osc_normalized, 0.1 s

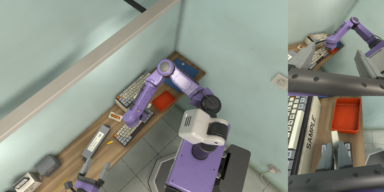R 400 -226 92, -11 -69 -72, -99 16 0, 15. L 432 206 385, 7 -99 -14, -90 -13 41, 94. Base. Camera 157 264 1376, 20 -40 -89, -91 -41 -3

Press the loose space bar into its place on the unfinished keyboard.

[0.006, 0.140, -0.024, -0.007, -0.001, -0.041, 0.72, 0.000, 0.000, 0.000, 0.000, 0.000, 0.000, -1.00, 0.000, 0.000, 0.000]
